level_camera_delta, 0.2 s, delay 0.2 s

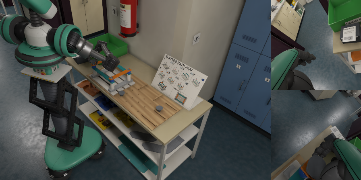R -346 1046 1599, 2 100 0, -87 2 50, 48, tips 15 15 124, 23 78 125, 6 78 125, -10 40 66, -21 39 60. L -822 889 1700, 0 100 0, -34 0 -94, 96, tips 15 12 123, 21 -106 124, 4 -106 125, -13 -107 122, -28 -104 102. Base. Camera 1220, 1 65 76, 100 -2 0

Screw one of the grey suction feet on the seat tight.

R499499500499401503499t500500500m500500500r500500500l500501499 L500500500500500500500
